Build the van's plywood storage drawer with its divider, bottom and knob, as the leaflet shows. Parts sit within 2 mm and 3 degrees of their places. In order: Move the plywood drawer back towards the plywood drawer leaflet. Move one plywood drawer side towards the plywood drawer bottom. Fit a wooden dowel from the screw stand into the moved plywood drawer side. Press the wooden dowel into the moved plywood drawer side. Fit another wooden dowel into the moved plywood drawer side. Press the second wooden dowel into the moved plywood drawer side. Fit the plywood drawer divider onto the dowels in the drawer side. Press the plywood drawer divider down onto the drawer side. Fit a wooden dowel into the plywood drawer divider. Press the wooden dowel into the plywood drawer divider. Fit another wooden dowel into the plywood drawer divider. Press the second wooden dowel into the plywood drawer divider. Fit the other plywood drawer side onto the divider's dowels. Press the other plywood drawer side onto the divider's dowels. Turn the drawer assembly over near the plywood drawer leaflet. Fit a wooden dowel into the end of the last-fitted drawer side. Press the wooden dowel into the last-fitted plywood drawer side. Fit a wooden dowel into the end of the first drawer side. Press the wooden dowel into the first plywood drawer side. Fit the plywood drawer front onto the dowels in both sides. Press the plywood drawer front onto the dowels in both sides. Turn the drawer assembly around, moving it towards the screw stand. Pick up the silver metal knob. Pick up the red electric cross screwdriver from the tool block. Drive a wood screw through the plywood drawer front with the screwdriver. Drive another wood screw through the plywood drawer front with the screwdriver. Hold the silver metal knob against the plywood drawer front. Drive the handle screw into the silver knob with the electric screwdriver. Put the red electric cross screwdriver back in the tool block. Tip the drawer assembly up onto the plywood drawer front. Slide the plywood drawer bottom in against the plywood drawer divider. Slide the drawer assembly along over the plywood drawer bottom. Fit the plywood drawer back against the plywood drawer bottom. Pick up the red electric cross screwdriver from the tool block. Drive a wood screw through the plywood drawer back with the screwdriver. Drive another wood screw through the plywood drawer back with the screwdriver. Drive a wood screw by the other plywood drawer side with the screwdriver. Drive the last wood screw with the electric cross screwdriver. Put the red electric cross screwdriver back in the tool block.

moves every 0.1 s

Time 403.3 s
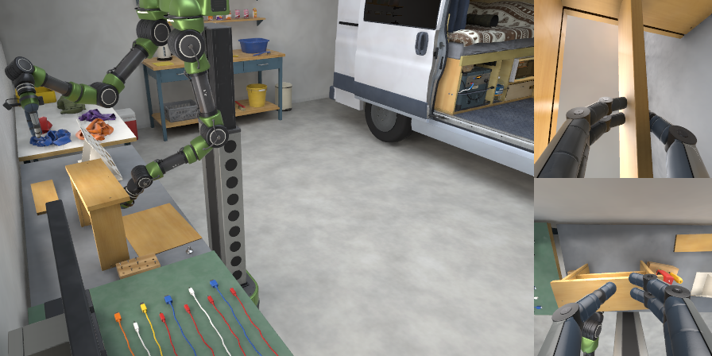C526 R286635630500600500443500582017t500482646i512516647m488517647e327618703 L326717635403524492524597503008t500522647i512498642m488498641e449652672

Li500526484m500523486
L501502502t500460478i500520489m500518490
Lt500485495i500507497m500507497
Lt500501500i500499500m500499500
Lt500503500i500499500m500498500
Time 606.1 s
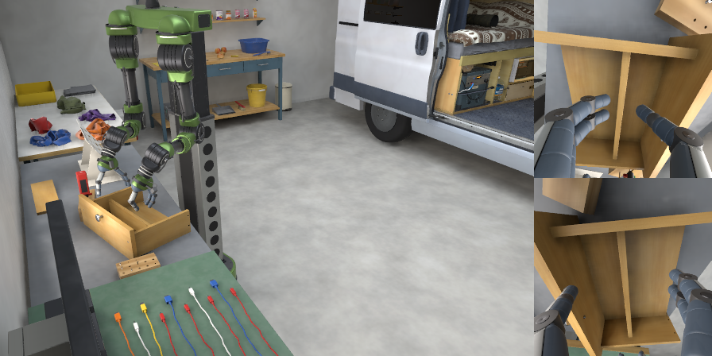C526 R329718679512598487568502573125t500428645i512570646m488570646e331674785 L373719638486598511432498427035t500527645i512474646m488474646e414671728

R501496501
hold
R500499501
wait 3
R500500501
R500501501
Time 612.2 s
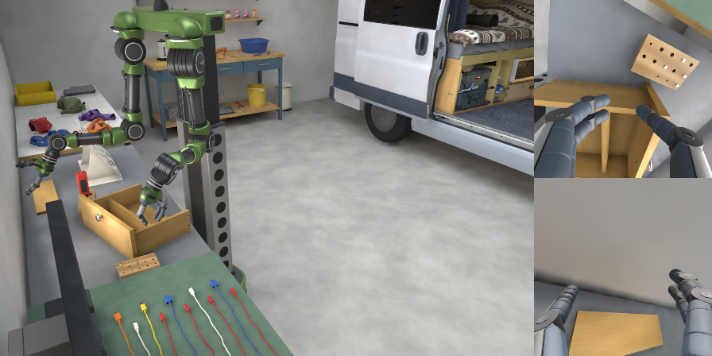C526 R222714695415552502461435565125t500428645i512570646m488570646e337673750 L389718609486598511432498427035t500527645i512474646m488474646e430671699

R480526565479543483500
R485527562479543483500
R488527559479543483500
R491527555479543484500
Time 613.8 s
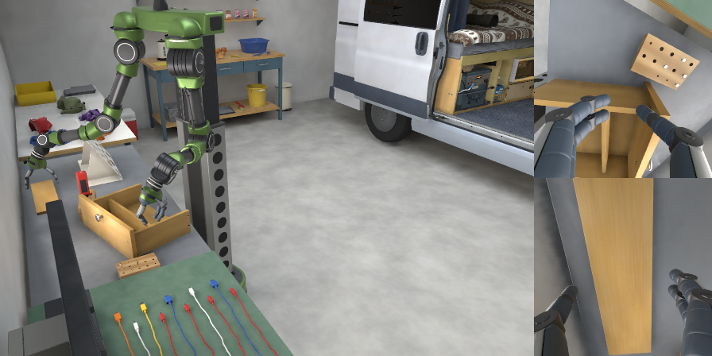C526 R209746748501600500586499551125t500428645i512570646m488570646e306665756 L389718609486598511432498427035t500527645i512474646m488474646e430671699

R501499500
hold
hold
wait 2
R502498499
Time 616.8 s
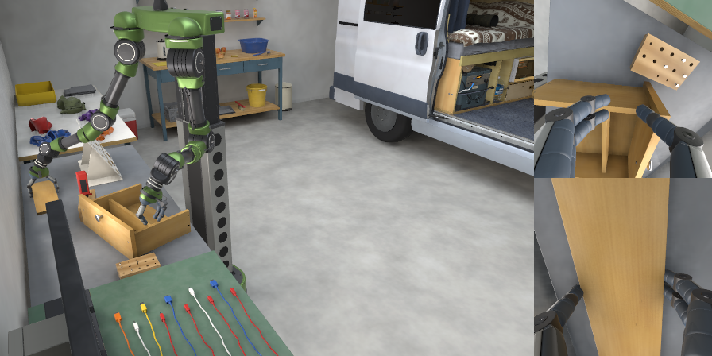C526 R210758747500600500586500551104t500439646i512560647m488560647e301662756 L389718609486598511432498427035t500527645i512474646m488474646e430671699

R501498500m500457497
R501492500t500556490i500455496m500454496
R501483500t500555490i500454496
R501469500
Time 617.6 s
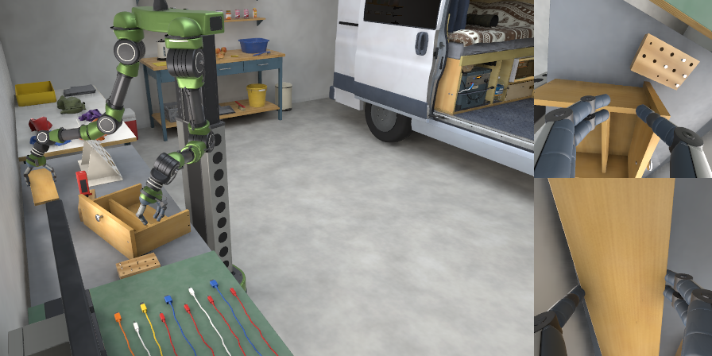C526 R209739747499600500586501551102t500441645i512560646m488560647e310666756 L389718609486598511432498427035t500527645i512474646m488474646e430671699

R501421500
R500419500
R501418500
R501418500
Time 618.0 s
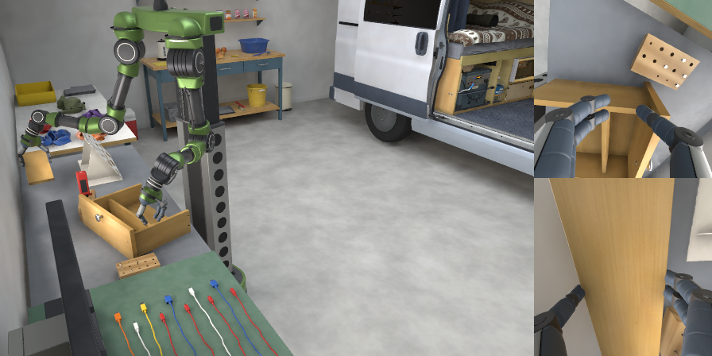C526 R209711747499600500586501551102t500441645i512560646m488560647e311666756 L389718609486598511432498427035t500527645i512474646m488474646e430671699

R501419500
R500424500
R501432500
R501446500
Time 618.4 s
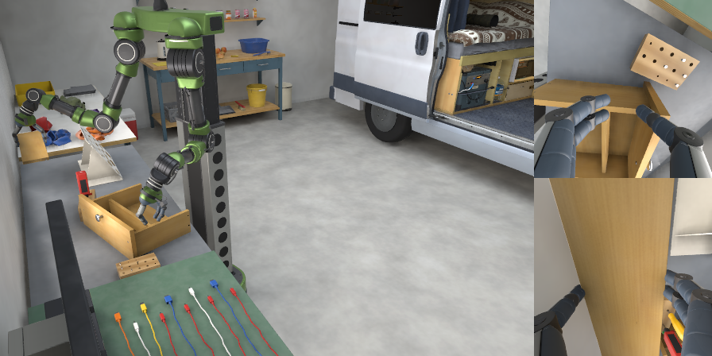C526 R209685747499600500586501551102t500441645i512560646m488560647e304664756 L389718609486598511432498427035t500527645i512474646m488474646e430671699

R501461500
R501478500
R501488500
hold
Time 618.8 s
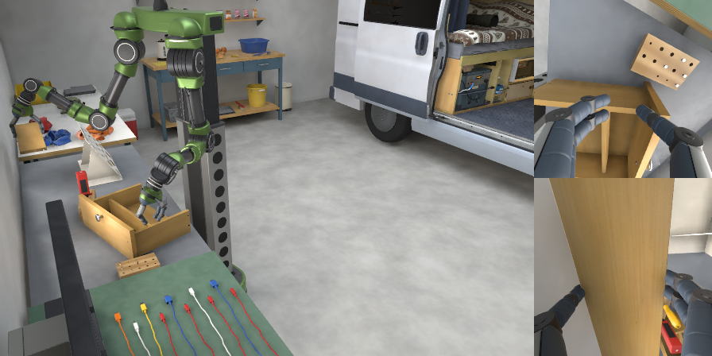C526 R209676747500600500586500551102t500441645i512560646m488560647e301661756 L389718609486598511432498427035t500527645i512474646m488474646e430671699

hold
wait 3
L502500499
L503501498
hold
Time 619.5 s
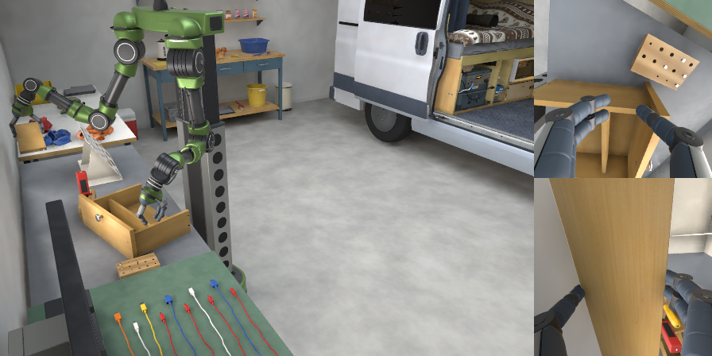C526 R209676747500600500586500551102t500441645i512560646m488560647e300661756 L389718609486598511432498427035t500527645i512474646m488474646e430671699

hold
hold
hold
B497501500
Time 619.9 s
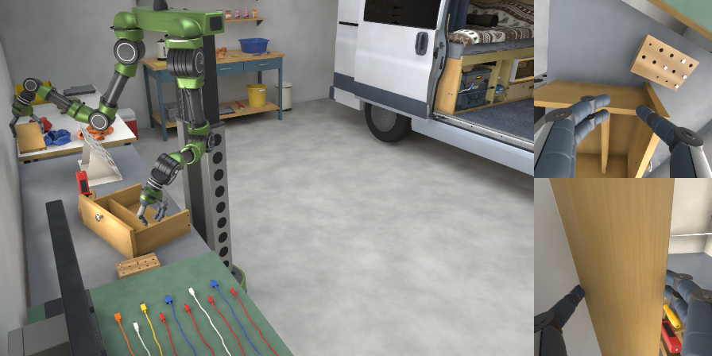C526 R209676747500600500586500551102t500441645i512560646m488560647e300661756 L389719609486598511432498427035t500527645i512474646m488474646e430671699

B488504500
B476507500
B464510500
R508494503 L507498503 B455512500
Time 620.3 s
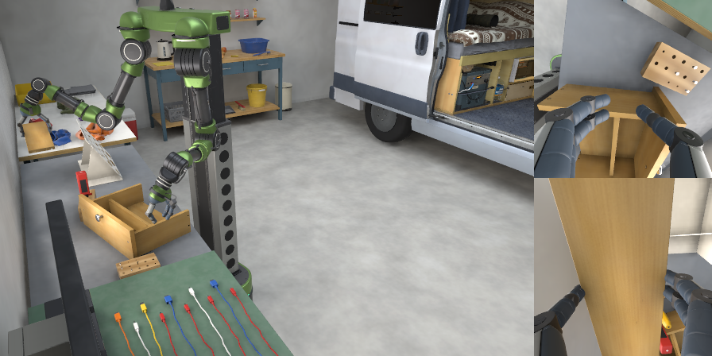C526 R219676753500600501586500551102t500441645i512560646m488560647e309662760 L399719614486598511432499427035t500527645i512474646m488474646e439671704

B447515499
B442517499
B440517500
B440517500
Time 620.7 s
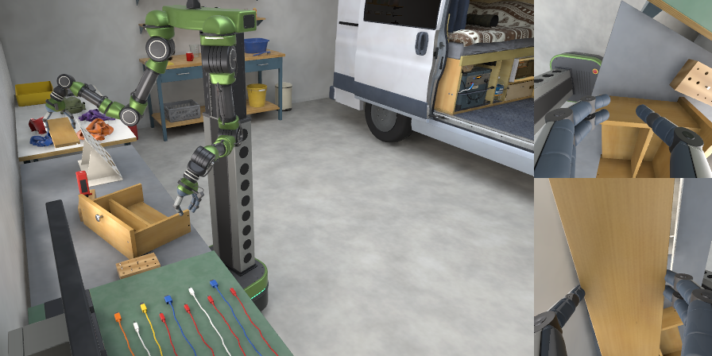C526 R244675766499600500586500551102t500441645i512560646m488560647e332662773 L424718628486598511432498427035t500527645i512474646m488474646e461671716

B442516500
B446515499
B453513500
B462511500
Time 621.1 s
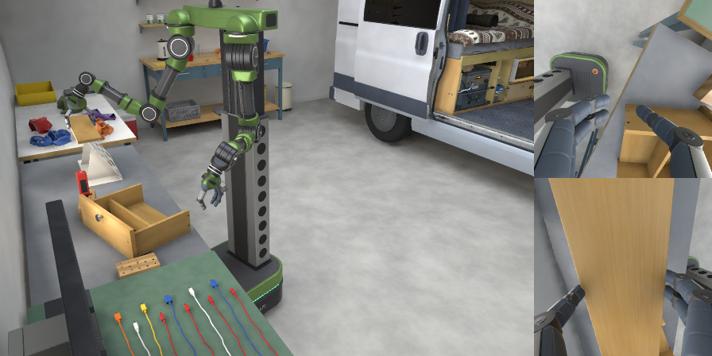C526 R265675778499600500586501551102t500441645i512560646m488560647e353661785 L444718639485598511432498427035t500527645i512474646m488474646e483671728

B472508500
B483505499
hold
hold
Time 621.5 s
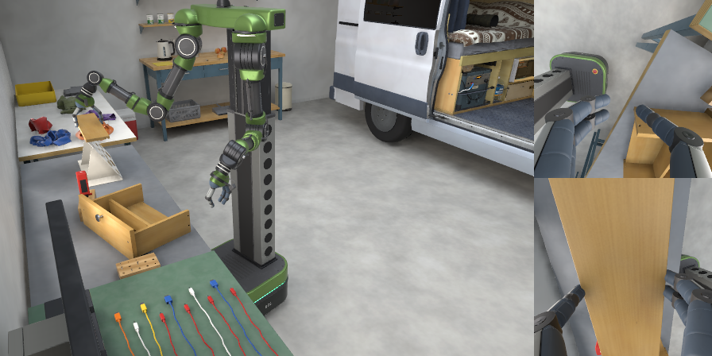C526 R271675781499600500586501551102t500441645i512560646m488560647e361661789 L450718642485598511432498427035t500527645i512474646m488474646e490671732

hold
hold
hold
hold
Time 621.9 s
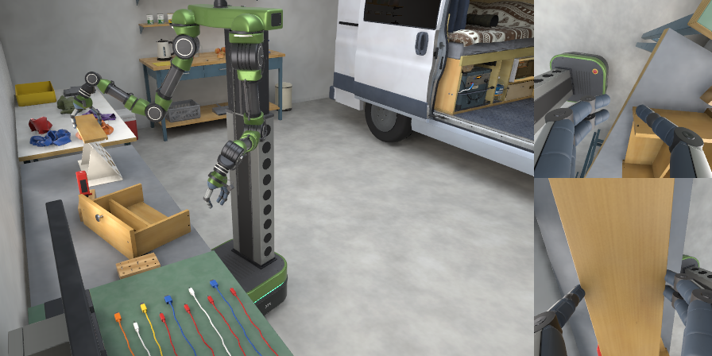C526 R269676781500600500586500551102t500441645i512560646m488560647e361661789 L449719642486598511432498427035t500527645i512474646m488474646e490671732

hold
hold
hold
hold
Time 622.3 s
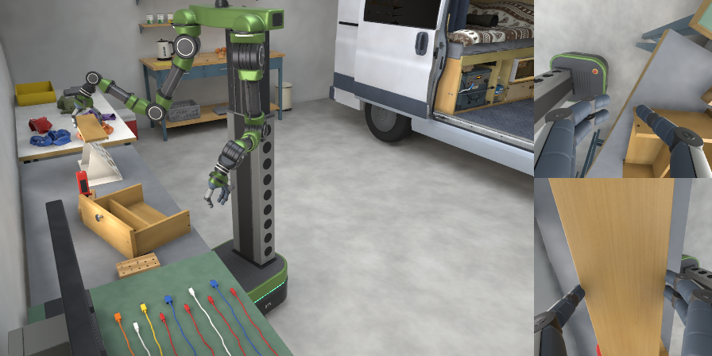C526 R270676781500600500586500551102t500441645i512560646m488560647e361661789 L449719642486598511432498427035t500527645i512474646m488474646e490671732

hold
hold
R503495498504496499500 L503499497496506497500
R502493495510491498500 L504498492492513493500
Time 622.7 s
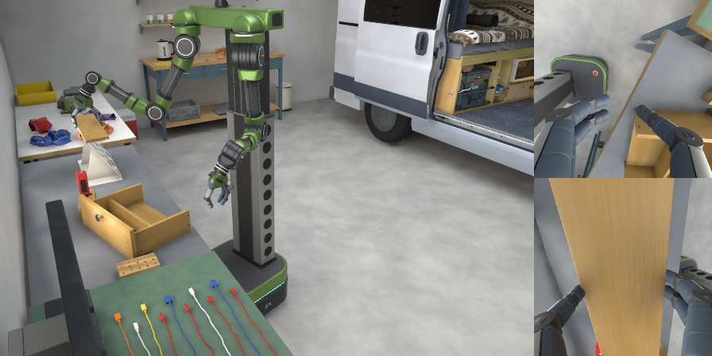C526 R270675781500600503585498553102t500441645i512560646m488560647e361661789 L450718641488599509429498430035t500527645i512474646m488474646e490671732

R502491491515486497500 L504497485486522488500
R502490489518484496500 L503495479481530484500
R503489488520482495500 L501491474478535481500
R503488489520482495500 L498488472476538480500
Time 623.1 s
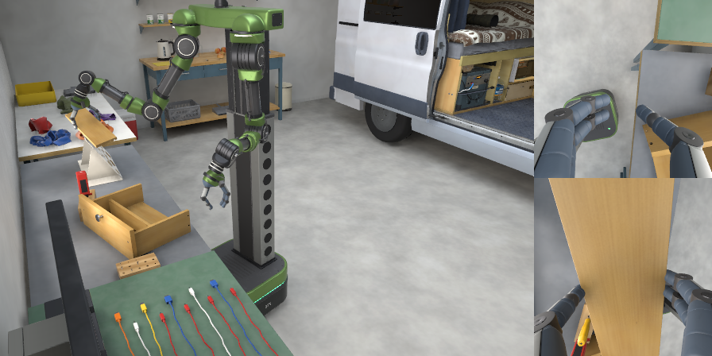C526 R270673778502597526572481566102t500441645i512560646m488560647e357659784 L450716633508599487409502460035t500527645i512474646m488474646e491671729

R504489491520482495500 L494484472476539480500
R505490492520482495500 L489482472476540481500
R505491493520481495500 L484478472476540481500
R506493494520481495500 L479476473476540481500
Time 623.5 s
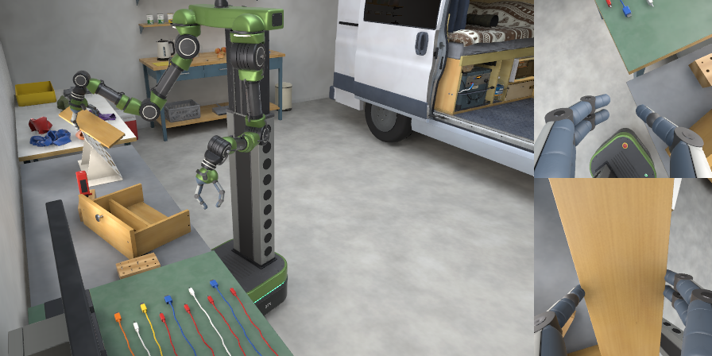C526 R271670776499587549554459573102t500440645i512560646m488560647e355657778 L446710622516587453402520504035t500527645i512474646m488474646e492672725

R506495496520481496500m500455496 L474474476476540481500
R506498498519482496500 L470473479476540481500
R507500500519481496500 L465472483476540482500
R507502502519481496500 L461471488476541482500
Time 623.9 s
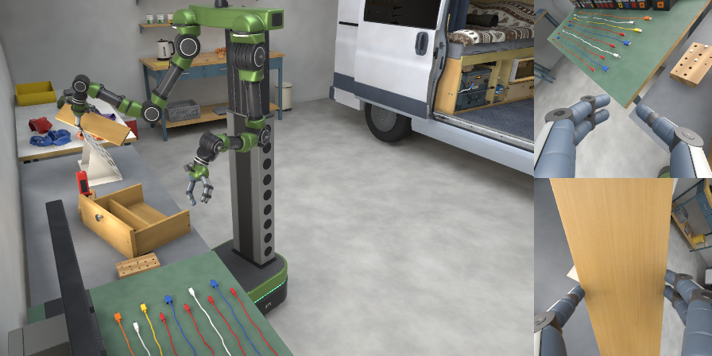C526 R272670775489573567535440572102t500440645i512560646m488560647e357658774 L434700614503566425421548539035t500527645i512474646m488474646e492673722

R507503503520481496500 L458471493476541482500
R507504503520481496500 L455471497476541482500
R507505504519481495500 L453472503476541482500
R507505504519480495500 L451473508476541482500
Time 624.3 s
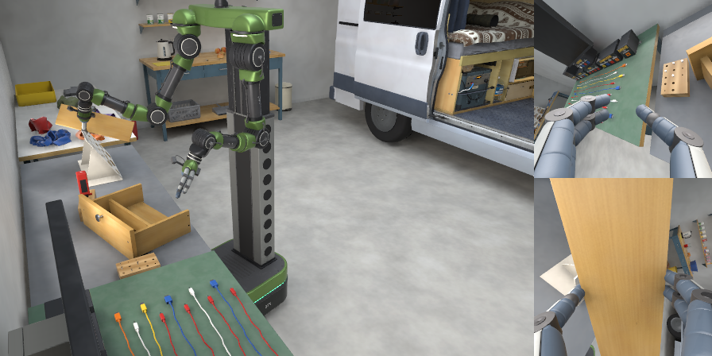C526 R274671777475556579515422561102t500440645i512560646m488560647e363661772 L417689613474544414459575551035t500527645i512474646m488474646e491673718

R507505504519480495500 L451474514477541482500
R507504503519480495500 L451476519477541482500
R507503502518480494500 L452479525477541482500
R506502500518480494500 L453482529476541482500
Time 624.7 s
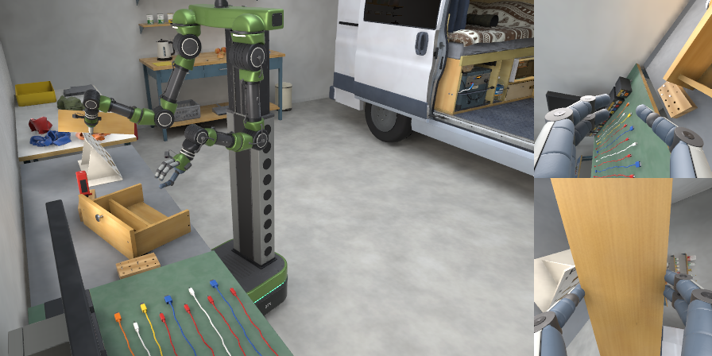C526 R275673778457540581497410543102t500440645i512560646m488560647e371665773 L399681621441530425501593537035t500527645i512474646m488474646e489673715

R506500499518480493500 L456485534477541482500
R506499497518480493500 L458487538477541482500
R506497495518480493500 L462490542477541481500
R505496493519481493500 L466493544477541481500
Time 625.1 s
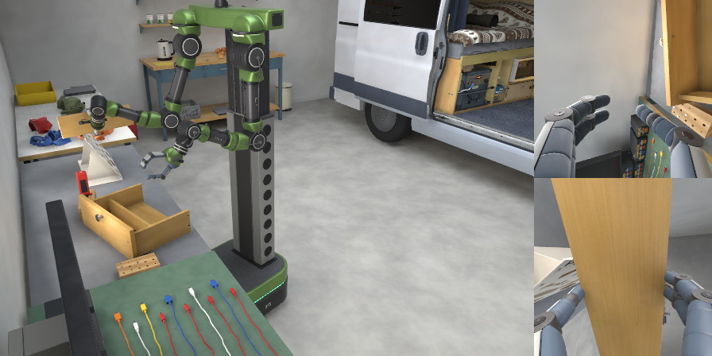C526 R276673777442529577483404523102t500440645i512560646m488560647e379668775 L385677632419529448530595506035t500527645i512474646m488474646e487674712

R505494491519481492500 L471495546477542481500
R505493489519481492500 L476498547477542481500
R505492488519482491500 L481500547477541481500
R505492486519482492500 L485502547477541482500
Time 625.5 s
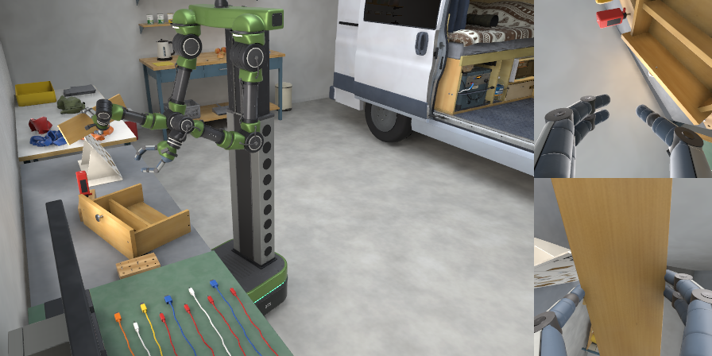C526 R277670772426517565470405492102t500440645i512560646m488560647e384670776 L374676652410542487543579456035t500527645i512474646m488474646e484674710

R505492486520483492500 L491505546477541481500
R505492485521483492500 L495506544476541481500
R506492486522484492500 L500506541476541481500
R507494486522484492500 L504507538476540480500
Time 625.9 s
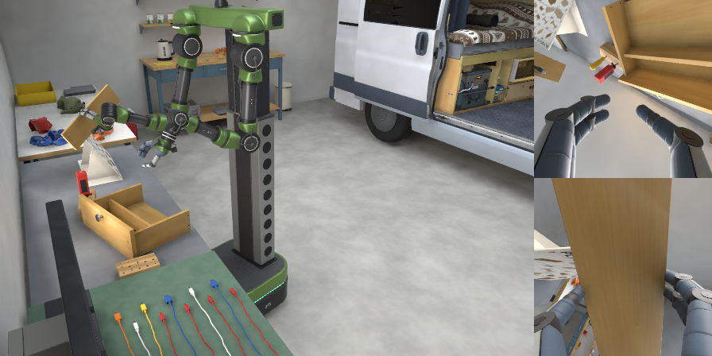C526 R278668767415510552466414461102t500440645i512560646m488560647e388671777 L372679668423562515526551418035t500527645i512474646m488474646e481674708

R507495487522485493500 L508506534476540480500
R508497487523486493500 L511505531476540480500
R509499488524487494500 L514504527476540480500
R509501489523488495500 L515503522478537481500
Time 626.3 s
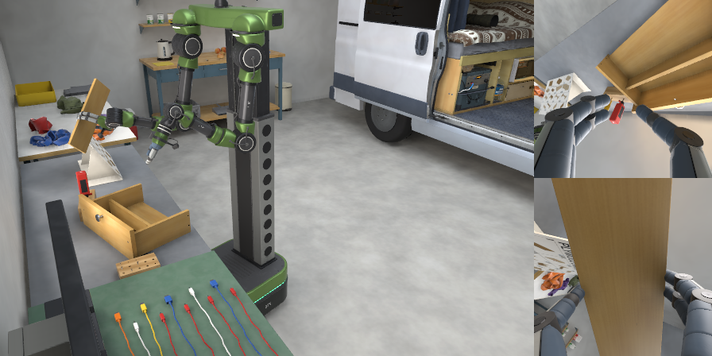C526 R280667762409506540468429437102t500440645i512560646m488560647e393672778 L375682678448582524496525403035t500527645i512474646m488474646e476673707

R507501493516491497500 L512501513484526486500
hold
L503500502
hold
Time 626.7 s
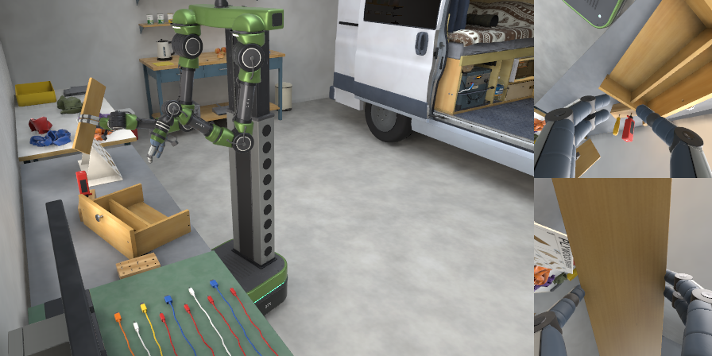C526 R281668760406503533471440425102t500440645i512560646m488560647e396673780 L378682681464591522476514404035t500527645i512474646m488474646e474673707

hold
hold
R502498500
hold
L501499501
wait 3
R505501497508496498500 L508498504492513493500
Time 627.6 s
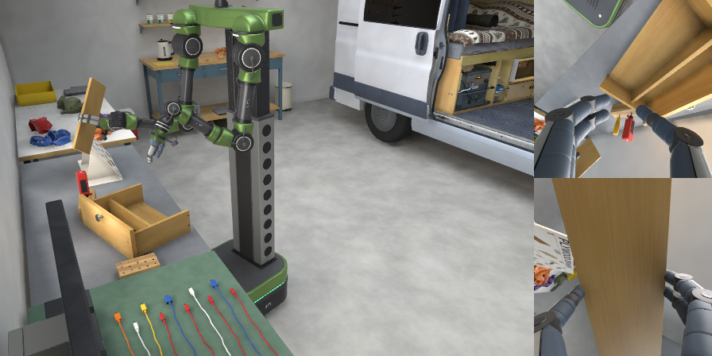C526 R281668760406503533471440425102t500440645i512560646m488560647e396673780 L378682681464591522475513404035t500527645i512474646m488474646e474673707

R509504494517491497500 L513497508483526486500
R512507491523488496500 L516494509478535481500
R514508491525488496500 L516493507478534481500
R515510490525488496500 L513493504482528485500
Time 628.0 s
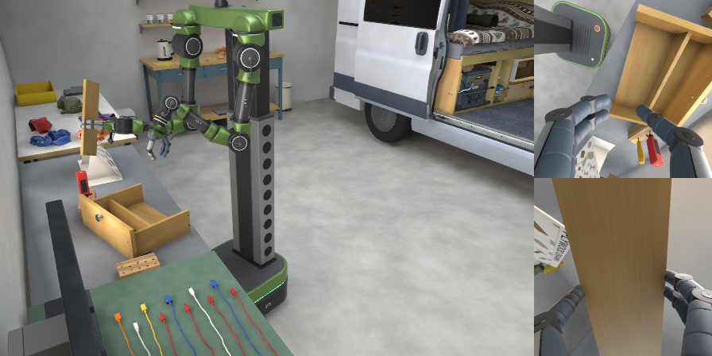C526 R285671757402501521480464409102t500441645i512560646m488560647e401673784 L384681683491599507442500419035t500527645i512474646m488474646e471673707

R516511489525488496500 L509494502487520489500
R517513488525488496500 L506496500493511494500
R518514488525488496500
R519516488525488496500
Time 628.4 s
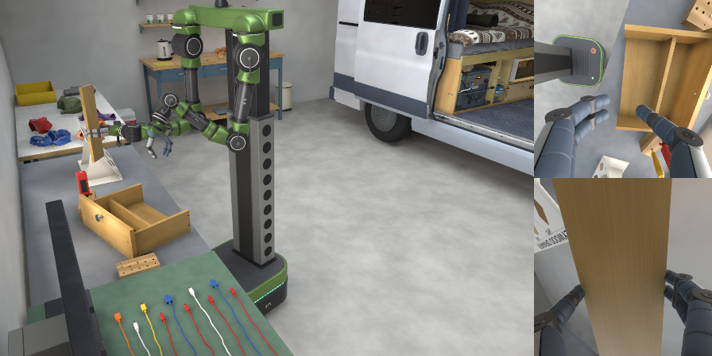C526 R290676752400502507493494400102t500441645i512560646m488560647e408674789 L385680683499600499431498428035t500527645i512474646m488474646e469672708

R521517488525488496500
R522518487525488497500
R522518487524487497500
R524520486524487498500
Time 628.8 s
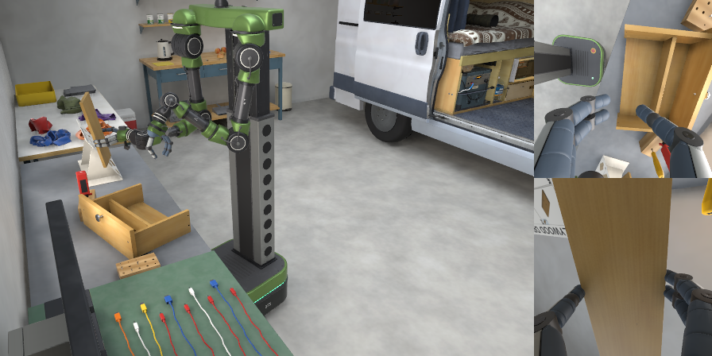C526 R297682748400506494507521402102t500441645i512560646m488560647e414673795 L385680683498600499431498427035t500527645i512474646m488474646e469672708

R525521486524487498500
R527521485524487498500
R527521484524487498500
R529521484524487499500
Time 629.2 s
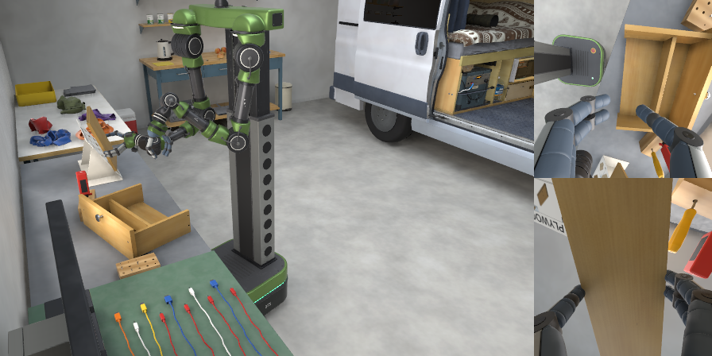C526 R307691741403514480524551417102t500441645i512561646m488561647e418672802 L385680683498600499431498427035t500527645i512474646m488474646e469672708

R530521483524487500500
R532521482524486501500
R533521481524486502500
R534520479523485503500
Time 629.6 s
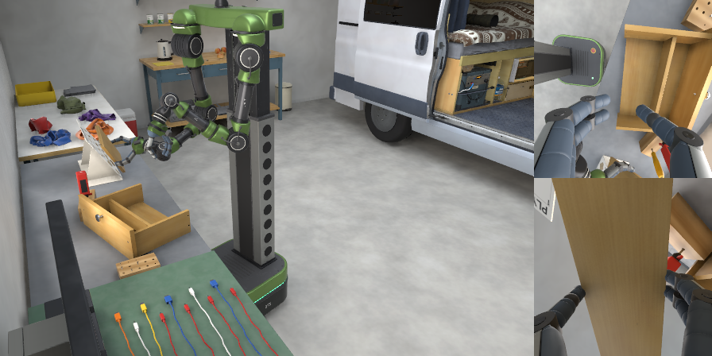C526 R318699735407520470535573441102t500441645i512561646m488561646e420671808 L385680683498600499431498427035t500527645i512474646m488474646e469672708

R536518478523485505500
R538516475522485506500
R540514473521485508500
R543511470519484510500
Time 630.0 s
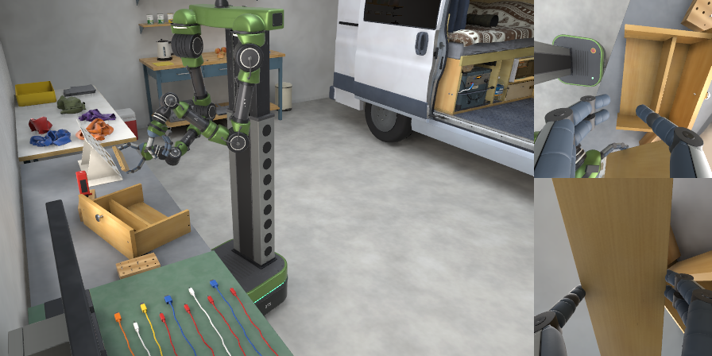C526 R329705727411523461537587467102t500441645i512561646m488561646e419670813 L386680683498600499431498427035t500527645i512474646m488474646e469672708

R546507466518483513500
R551502462515482515500
R555497459512482517500
R560492458508482518500
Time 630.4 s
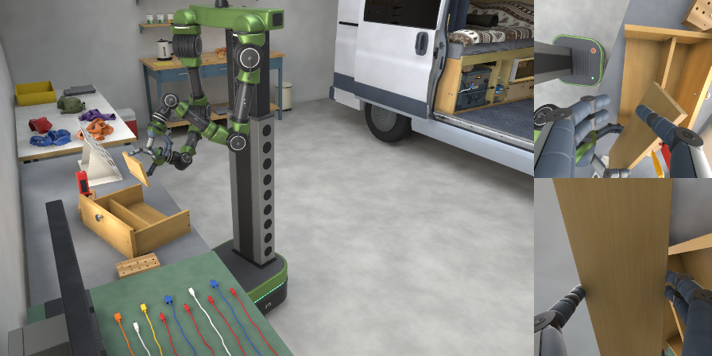C526 R349707712418516445523597495102t500441645i512561646m488561646e413670814 L385680683498600499431498427035t500527645i512474646m488474646e469672708

R562489459505483518500
R560487464501484516500
R555487469499486514500
R543489477498489511500
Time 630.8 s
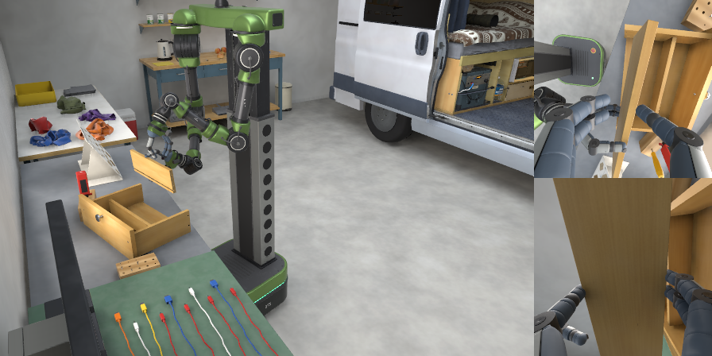C526 R369703699427503431504600500102t500442645i512561646m488561646e406671810 L386680683498600499431498427035t500527645i512474646m488474646e469672708

R530491484498492508500
R517494491
R508496496
hold
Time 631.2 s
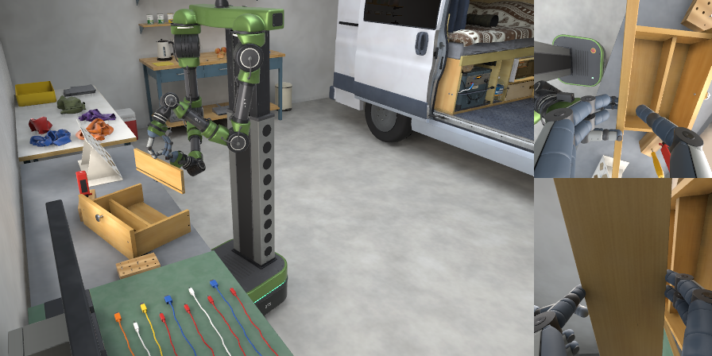C526 R375701696431498428499600499102t500442645i512561646m488561646e405672807 L386680683498600499431498427035t500527645i512474646m488474646e469672708

hold
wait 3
R501499501
R500499502
hold
